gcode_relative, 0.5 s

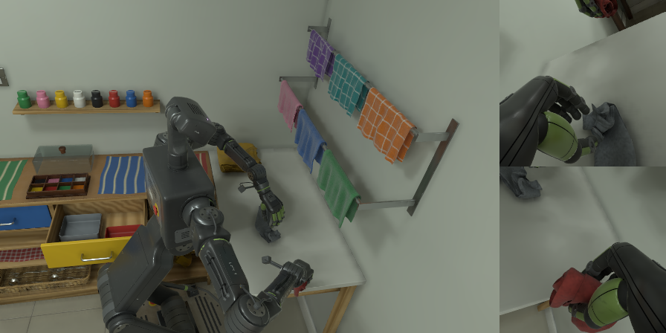R 355 -325 246, 8 4 -100, 84 54 9, 14, tips 14 26 125, 22 54 126, 4 56 126, -13 49 122, -28 50 109. L 413 -24 242, 3 -12 -99, -27 95 -13, 31, tips 15 -24 124, 21 -70 126, 4 -70 125, -13 -71 122, -27 -73 109. Base. Camera -252 -944 1383, 40 69 -60, 90 -43 10

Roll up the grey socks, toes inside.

T1 G91 G1 X0.0 Y0.0 Z0.0 A0.0 B0.0 C0.0 S0.2
T2 G91 G1 X8.5 Y-24.7 Z10.2 A7.7 B2.3 C-2.2 S32.6
T2 M100 (thumb) -0.1 1.0 0.0
